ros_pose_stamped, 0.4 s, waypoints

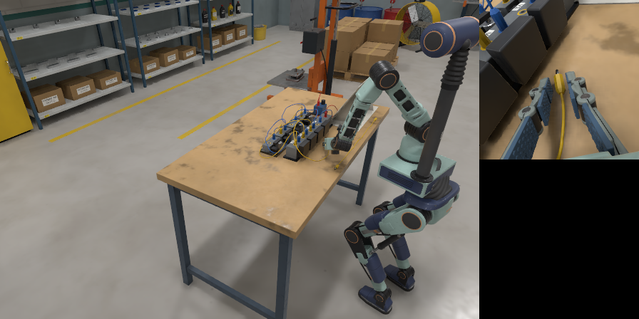R 424 121 24, 67 -54 -50, -62 -78 1, 24. Base. Camera -559 1472 944, 67 -51 -53, -62 -79 -2
pose: {position: {x: 0.4244, y: 0.1208, z: 0.0245}, orientation: {x: 0.818, y: -0.285, z: 0.470, w: 0.168}}
gripper: {position: 0.0237}
base: {forward: 0.0000, left: 0.0000, turn_left: 0.000}

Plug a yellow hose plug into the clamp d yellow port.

pose: {position: {x: 0.4262, y: 0.1198, z: 0.0215}, orientation: {x: 0.818, y: -0.286, z: 0.471, w: 0.168}}
base: {forward: -0.0001, left: 0.0001, turn_left: 0.000}
